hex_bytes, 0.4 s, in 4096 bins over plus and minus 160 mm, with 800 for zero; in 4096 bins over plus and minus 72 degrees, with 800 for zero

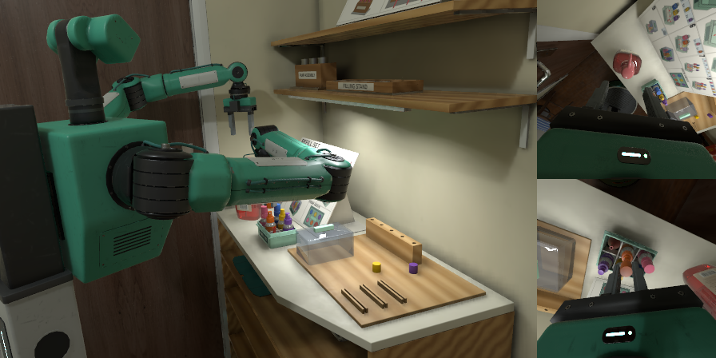R -21 416 1322, 0 100 -2, -76 1 64, 21. L -109 219 1559, 1 100 0, 90 -1 -44, 64. Base. Camera 1347, -2 25 97, 100 6 0

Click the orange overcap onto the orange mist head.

8058187FE800800800FFF7FE8047FF8008008006B4800800800
